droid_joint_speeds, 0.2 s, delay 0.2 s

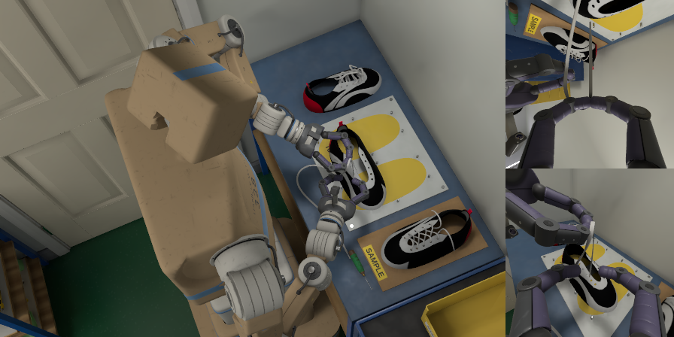R joints -11 14 -31 113 -18 -25 94, 350 -5 166, 62 70 -35, 76 -64 7, 23, tips 0 -20 130, 0 20 131. L joints 43 36 -104 121 36 -36 -53, 367 16 213, 66 -67 -34, 71 70 0, 0, tips 0 7 131, 0 -5 131. Torso joints 618. Base. Camera 51 -580 1660, 5 43 -90, 92 -37 -12

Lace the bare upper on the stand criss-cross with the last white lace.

[0.00, 0.00, 0.00, 0.00, 0.00, 0.00, 0.00, 0.81, 0.000, 0.000, 0.000, 0.000, 0.000, 0.000, 0.00, 0.00, 0.00, 0.00, 0.00, 0.00, 0.00, 1.00, 0.000, 0.000, 0.000, 0.000, 0.000, 0.000, 0.000, 0.000, 0.000, 0.00]
